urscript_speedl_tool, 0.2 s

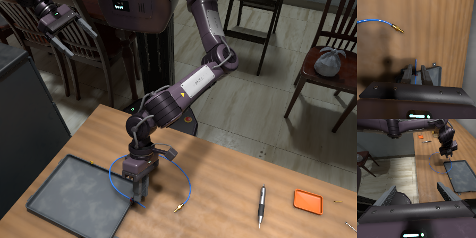R -312 507 739, 69 64 -33, -41 -3 -91, 110. L -109 720 326, -6 84 -54, -44 -51 -74, 22. Camera 776, 0 77 64, 100 0 0

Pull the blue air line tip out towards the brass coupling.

speedl(in_tool([0.000, 0.000, 0.000, 0.00, 0.00, 0.00]), a=5) # right
rq_move(0) # right
speedl(in_tool([-0.017, -0.005, 0.060, 0.02, 0.02, 0.05]), a=5) # left
rq_move(204) # left
